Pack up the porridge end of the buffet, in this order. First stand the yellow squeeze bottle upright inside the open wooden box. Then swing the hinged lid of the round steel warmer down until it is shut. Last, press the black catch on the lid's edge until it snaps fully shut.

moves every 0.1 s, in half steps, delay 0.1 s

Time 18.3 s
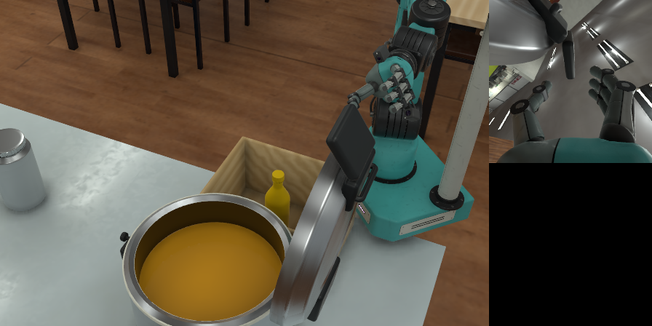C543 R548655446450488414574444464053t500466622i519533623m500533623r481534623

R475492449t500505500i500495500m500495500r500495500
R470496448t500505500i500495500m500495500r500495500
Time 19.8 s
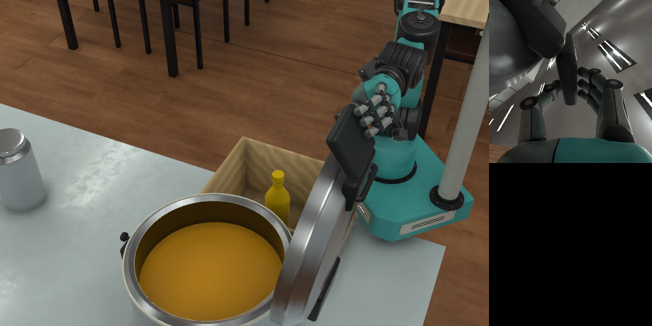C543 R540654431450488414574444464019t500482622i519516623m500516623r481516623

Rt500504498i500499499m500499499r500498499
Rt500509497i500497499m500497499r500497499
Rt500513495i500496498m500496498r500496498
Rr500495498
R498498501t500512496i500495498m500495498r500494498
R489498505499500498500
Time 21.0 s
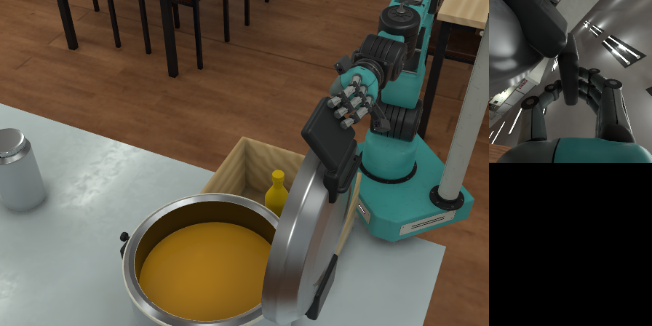C543 R529653436449490415568434467017t500484621i519515623m500515623r481515623

R401508548488500474500
R401514548488500472500
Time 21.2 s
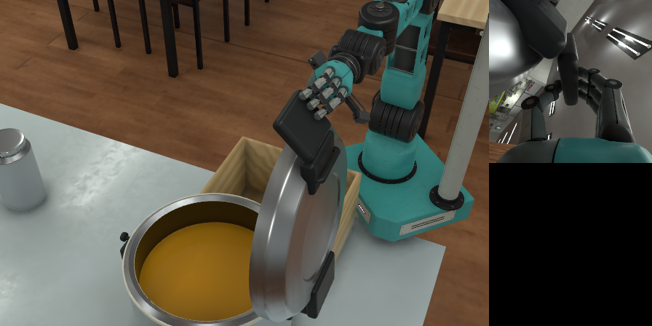C543 R518653441448490415561427471017t500484621i519515623m500515623r481515623

R403520547488500472500
R403526545488500472500
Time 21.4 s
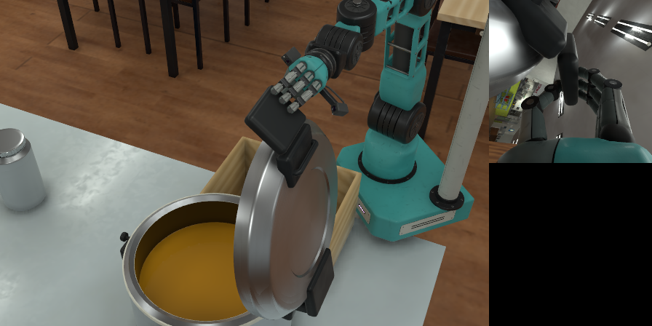C543 R508654446447491416554420474017t500484621i519515623m500515623r481515623

R407532544488500472500
R408538543486500475500
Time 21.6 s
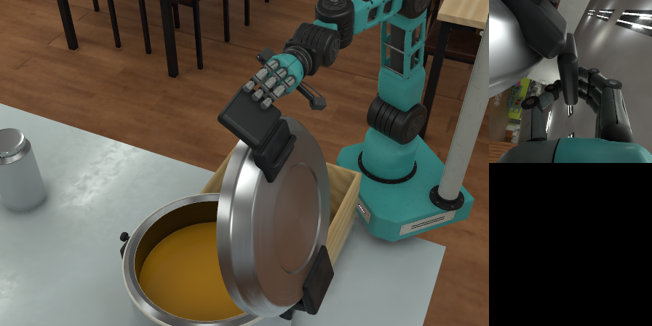C543 R498657451446493416545414478017t500484621i519515623m500515623r481515623

R408544541486500475500
R412550540488500472500
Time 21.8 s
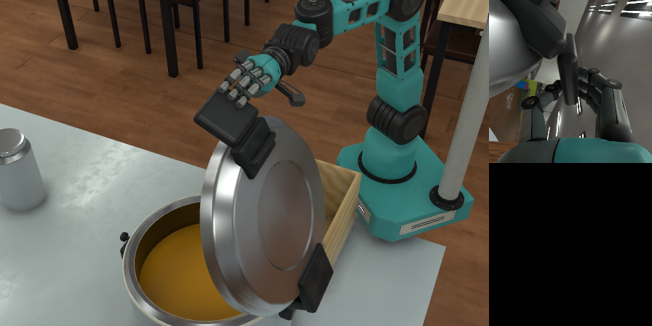C543 R488661456445494417537409482017t500484621i519515623m500515623r481515623

R416554539488500472500
R419558536488500472500
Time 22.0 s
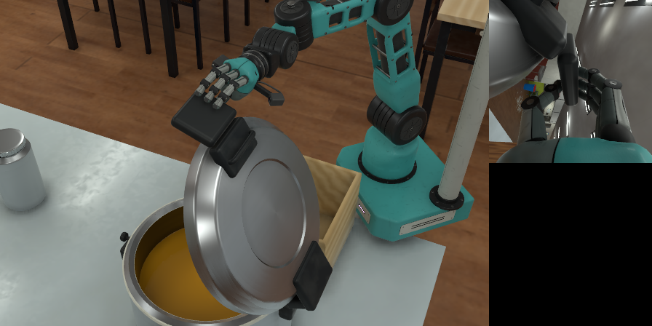C543 R479666461445495417528405487017t500484621i519515623m500515623r481515623

R421564536488498474500
R425568535488498474500
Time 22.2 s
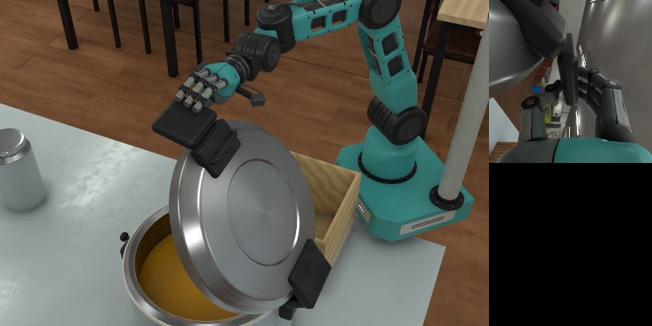C543 R470672465444497417518402491017t500484621i519515623m500515623r481515623

R426574532488500472500
R431578528486500473500
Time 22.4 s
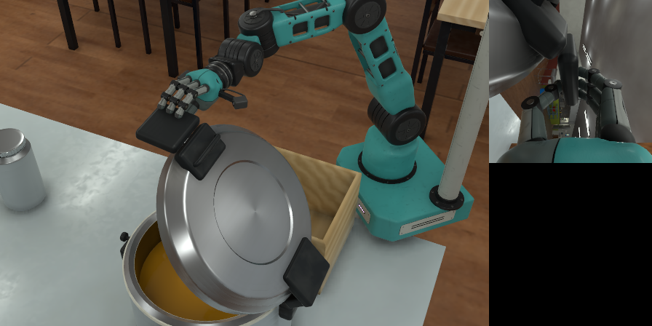C543 R462679469444499417509400496017t500484621i519515623m500515623r481515623

R435582527486500475500
R439586526488500474500
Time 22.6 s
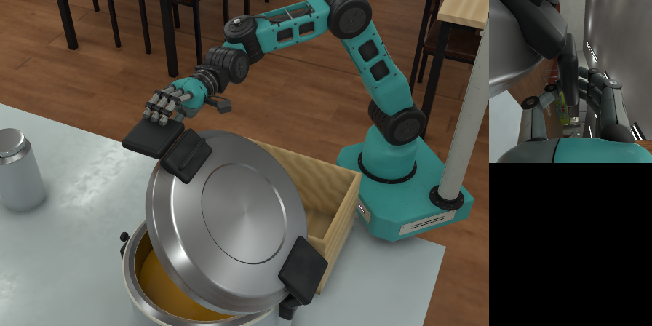C543 R454687473444500417499400501017t500484621i519515623m500515623r481515623

R446586522488498474500
R447592520488498472500
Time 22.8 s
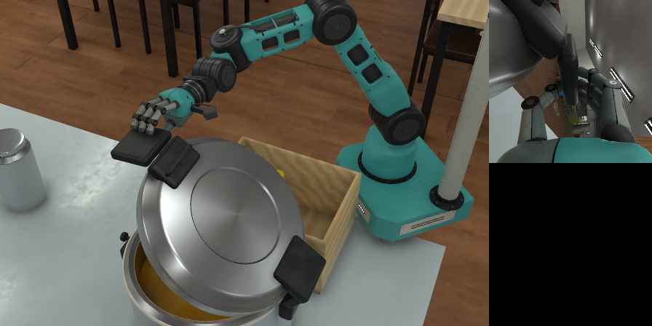C543 R448696476444501417490401506017t500484621i519515623m500515623r481515623

R453594518486500473500
R460596514486500473500
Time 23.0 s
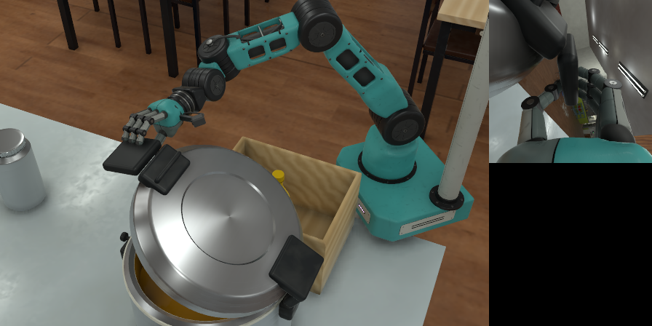C543 R442706479444503417479403510017t500484621i519515623m500515623r481515623

R464600513488498474500
R467602510488498474500
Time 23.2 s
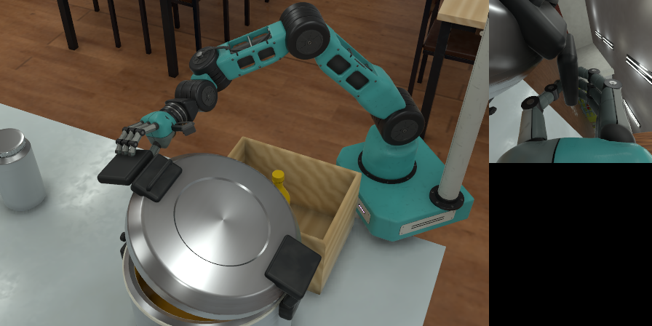C543 R437716481444504417470406515017t500484621i519515623m500515623r481515623

R473602506488500474500
R480598504488500474500
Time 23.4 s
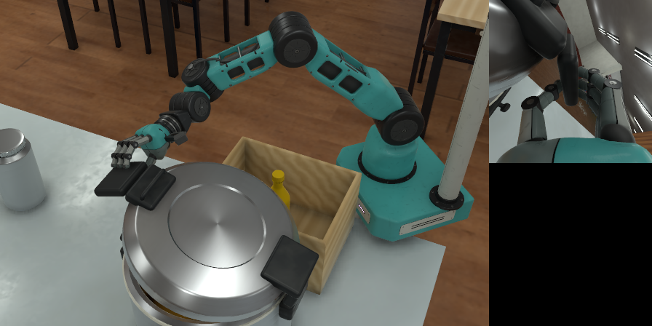C543 R434727483445506417461410519017t500484621i519515623m500515623r481515623

R485590500489498476500
R491570496491498482500
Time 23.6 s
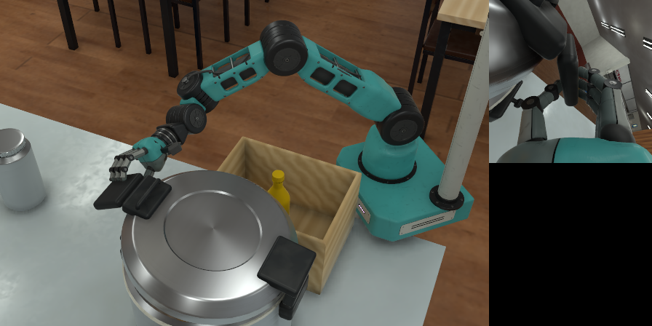C543 R431738484445507417453415523017t500484621i519515623m500515623r481515623

R496546495493498490500
R500526494496500493500
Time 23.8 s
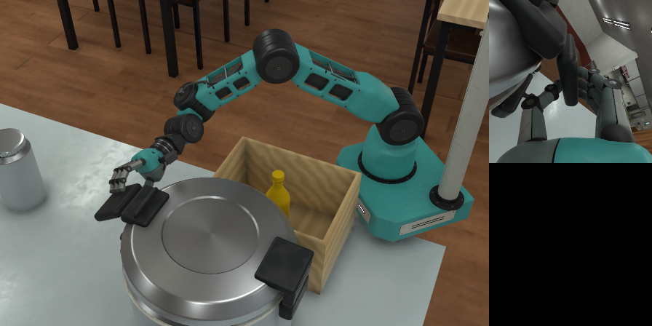C543 R430746485446508416447419526017t500484621i519515623m500515623r481515623

R500514494
R502508491499498498500
